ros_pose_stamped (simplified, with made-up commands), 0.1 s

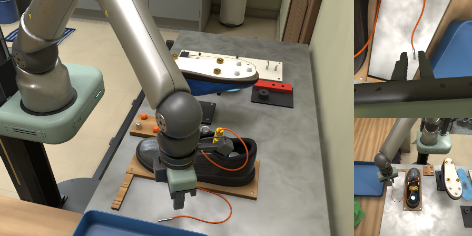R 507 -288 72, 0 0 -100, 42 -91 0, 19. Camera 603 -713 649, -17 75 -64, 97 24 1
pose: {position: {x: 0.5068, y: -0.2884, z: 0.0724}, orientation: {x: -0.976, y: -0.216, z: 0.002, w: 0.001}}
gripper: {position: 0.0186}

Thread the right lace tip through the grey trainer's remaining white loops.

pose: {position: {x: 0.5068, y: -0.2884, z: 0.0484}, orientation: {x: -0.976, y: -0.216, z: 0.000, w: -0.001}}
